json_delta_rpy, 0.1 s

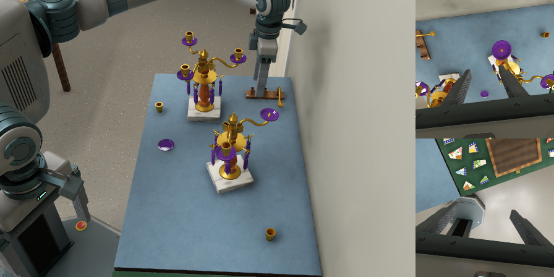R 478 -211 1180, 0 0 -100, 0 -100 0, 128. L 531 514 1053, -3 -5 -100, 49 -87 3, 68. Base. Camera 893 -414 1821, -35 61 -71, 87 50 0

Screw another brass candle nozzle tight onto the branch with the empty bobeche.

{"right": {"position": {"x": -0.4, "y": 0.3, "z": 0.2}}, "left": {"position": {"x": -25.3, "y": 7.4, "z": 4.1}, "rotation": {"roll": 0.1, "pitch": 0.1, "yaw": 1.0}}}
